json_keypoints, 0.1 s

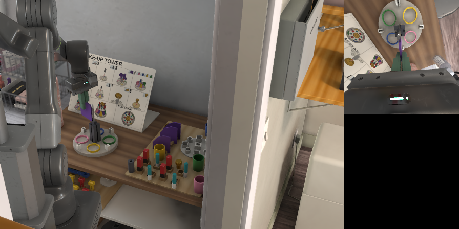R 518 4 151, 0 -1 -100, -75 66 -1, 3. Base. Camera -1002 -455 1126, 84 7 -55, 9 -100 1
{"arm": {"points": [517.7, 4.7, 270.8, 526.6, -3.7, 150.9, 509.3, 11.4, 150.7]}, "base": [0.0, 0.0, 0.000]}

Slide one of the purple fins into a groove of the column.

{"arm": {"points": [517.5, 4.5, 261.2, 525.4, -3.0, 141.3, 510.3, 10.1, 141.1]}}
